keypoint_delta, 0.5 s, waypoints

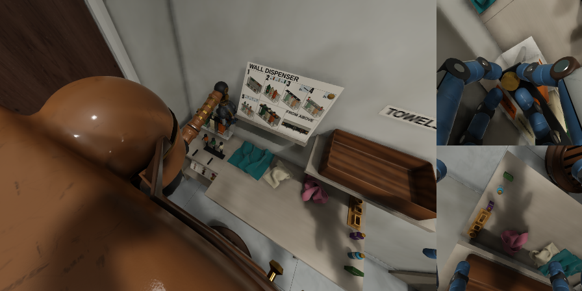R 640 478 -78, 0 100 0, -70 0 71, 195, tips 0 -110 179, 109 0 179, 0 109 179, -109 0 179. L 75 748 771, 21 97 7, -37 14 -92, 34, tips 0 27 178, 27 0 178, 0 -27 178, -25 0 178. Base. Head 45 53. Camera 946, 0 80 60, 100 0 0

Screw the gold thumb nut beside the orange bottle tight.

R500500500500500501500500501 L501500503501499504494504486t500495500i496500500m500506500r505500501 B500500500
